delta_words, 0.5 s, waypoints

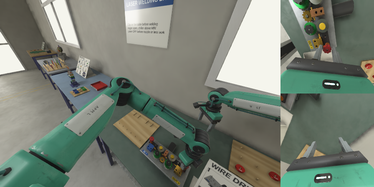R 392 497 416, 0 100 0, -11 0 99, 78. L 231 584 230, 0 100 -1, 90 0 43, 34. Base. Camera 687, 0 55 84, 100 0 0

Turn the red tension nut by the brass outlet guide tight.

R right 0 L right 0 ccw 43 B500500500
